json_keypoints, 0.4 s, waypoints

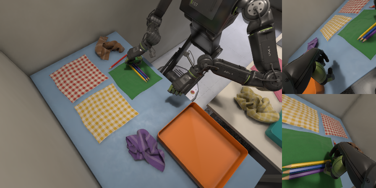R 470 -110 44, 5 3 -100, 84 -55 2, 9, tips 17 30 106, 18 64 108, 6 43 74, -10 40 66, -21 39 60. L 418 195 82, 0 0 -100, -99 14 0, 12, tips 18 -28 107, 18 -66 108, 6 -44 74, -10 -40 66, -22 -40 59. Base. Camera 869 363 830, -34 -32 -88, -76 65 5
{"right": {"points": [464.0, -113.9, 163.9, 457.5, -102.2, 43.8, 481.6, -117.9, 44.4], "thumb": [17.4, 30.1, 106.2], "index": [17.7, 64.4, 108.0], "middle": [6.1, 43.4, 73.9], "ring": [-9.6, 39.9, 66.2], "little": [-20.9, 38.8, 59.7]}, "left": {"points": [418.9, 195.6, 201.6, 402.5, 197.5, 81.6, 434.0, 193.1, 81.5], "thumb": [17.9, -28.1, 106.5], "index": [17.9, -65.9, 108.0], "middle": [6.3, -43.9, 73.9], "ring": [-10.1, -40.3, 65.8], "little": [-21.7, -39.5, 59.2]}, "base": [0.0, 0.0, 0.000]}

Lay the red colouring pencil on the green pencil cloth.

{"right": {"points": [480.0, -172.7, 161.8, 483.6, -156.7, 42.0, 497.9, -181.4, 42.6], "thumb": [17.6, 29.2, 106.6], "index": [17.7, 64.4, 107.9], "middle": [6.5, 43.4, 73.7], "ring": [-9.7, 40.5, 65.7], "little": [-20.7, 38.8, 59.7]}, "left": {"points": [418.8, 195.9, 201.5, 402.3, 197.8, 81.6, 434.1, 193.3, 81.4], "thumb": [17.9, -28.0, 106.5], "middle": [6.3, -43.8, 73.5], "ring": [-10.2, -40.3, 65.8], "little": [-21.2, -39.6, 58.5]}, "base": [0.1, 0.0, 0.000]}
